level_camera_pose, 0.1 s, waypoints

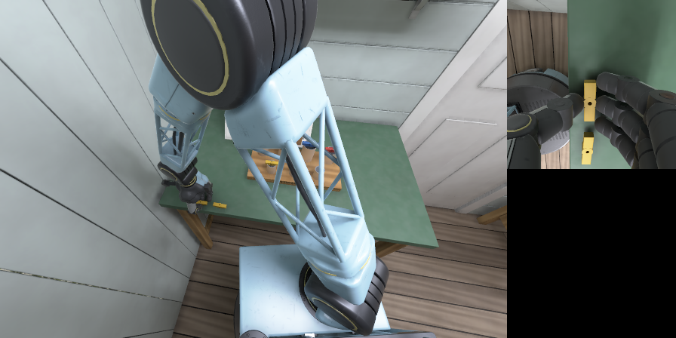R -213 746 374, 1 100 7, 16 -7 98, 13, tips 0 -21 176, 30 14 178, 0 15 178, -30 16 178. Base. Camera 746, 0 82 58, 100 0 0
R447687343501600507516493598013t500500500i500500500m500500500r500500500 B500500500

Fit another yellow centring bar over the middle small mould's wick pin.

R448683343501600508515492599013t500501499i500498501m500498499r500497500
